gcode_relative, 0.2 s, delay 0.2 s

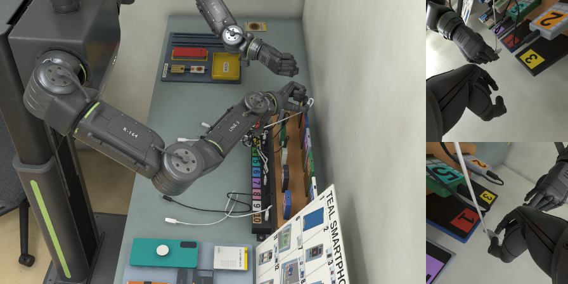R 648 90 196, 96 6 -27, -6 100 0, 1, tips 15 28 91, 16 47 92, 6 37 54, -9 36 48, -19 35 43. L 613 210 233, 96 23 -14, -23 97 0, 6, tips 14 -26 90, 15 -53 92, 5 -37 62, -9 -34 55, -18 -32 50. Base. Camera 492 -991 1109, -7 70 -71, 99 11 0

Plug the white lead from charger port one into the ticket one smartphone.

T1 G91 G1 X-0.7 Y0.1 Z-3.7 A0.0 B0.0 C0.0 S0.5
T1 M100 (little) 0.6 -0.9 1.0
T2 G91 G1 X0.0 Y0.0 Z0.0 A0.0 B0.0 C0.0 S5.9
